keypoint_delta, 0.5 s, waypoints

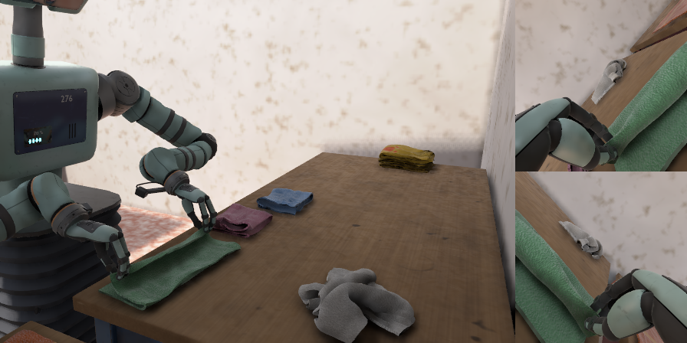R -248 370 691, 34 93 -14, 85 -37 -37, 3, tips 13 31 105, 18 47 106, 3 45 106. L -120 370 911, 32 93 -20, -78 37 50, 3, tips 13 -30 105, 18 -46 105, 3 -46 106. Base. Camera 1214, 0 25 97, 100 -1 0

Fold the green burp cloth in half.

R495506504508497496500500500t499502499i500497499m500499499 L496506507507497494499500498t500497499i500502499m500501500 B500500500
